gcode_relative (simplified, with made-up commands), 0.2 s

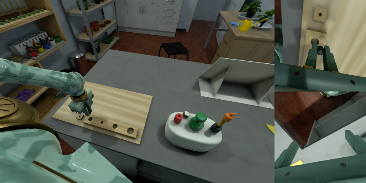R 305 -289 189, 0 0 -100, 0 100 0, 110. L 270 446 75, 0 0 -100, 95 30 0, 15. Base. Head 35 47. Camera 141 46 597, 56 39 -74, 57 -82 0

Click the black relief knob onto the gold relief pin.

T2 G91 G1 X27.3 Y-35.9 Z17.6 A0.0 B-0.1 C-0.3 S0.0
